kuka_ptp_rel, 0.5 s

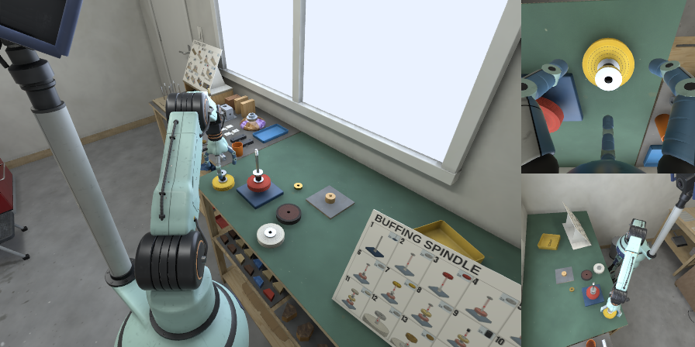R joints -41 53 67 -4 57 -2, 479 416 96, 0 -1 -100, 71 70 -1, 112, tips 0 -64 146, 56 32 147, -56 32 146. Torso joints 318. Base. Camera -147 -400 824, 58 54 -61, 64 -76 -6

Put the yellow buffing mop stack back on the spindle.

PTP_REL {A1 0.06, A2 2.82, A3 0.26, A4 -0.13, A5 -3.07, A6 0.18}
GRIP(112.0)
